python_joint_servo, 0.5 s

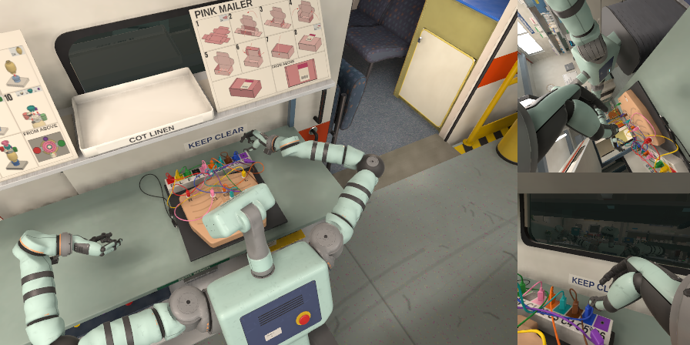R joints 118 92 -84 115 64 -25 100, 658 -174 148, 34 68 -65, 91 -8 40, 16, tips 13 19 105, 13 60 105, 5 36 62. L joints 120 121 -81 96 -48 121 -9, 432 359 199, 50 -70 -51, 82 58 0, 16, tips 13 -19 104, 13 -60 106, 5 -36 62. Torso joints 59. Base. Camera -221 177 1096, 58 -27 -76, -44 -90 -2
right.servo_j([2.068, 1.614, -1.469, 2.004, 1.111, -0.435, 1.749])
right.gripper.move(0.016)
right.move_thumb(0.013, 0.019, 0.105)
right.move_index(0.013, 0.060, 0.105)
right.move_middle(0.005, 0.036, 0.062)
left.servo_j([2.092, 2.112, -1.408, 1.684, -0.839, 2.118, -0.152])
left.gripper.move(0.016)
left.move_thumb(0.013, -0.019, 0.104)
left.move_index(0.013, -0.060, 0.106)
left.move_middle(0.005, -0.036, 0.062)
torso.move(0.059)
base.move(0.000, 0.000, 0.000)

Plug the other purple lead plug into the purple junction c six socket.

right.servo_j([1.723, 1.829, -1.208, 2.141, 0.916, -0.360, 2.303])
right.move_thumb(0.013, 0.020, 0.105)
right.move_middle(0.005, 0.036, 0.063)
left.servo_j([2.091, 2.112, -1.409, 1.683, -0.839, 2.119, -0.153])
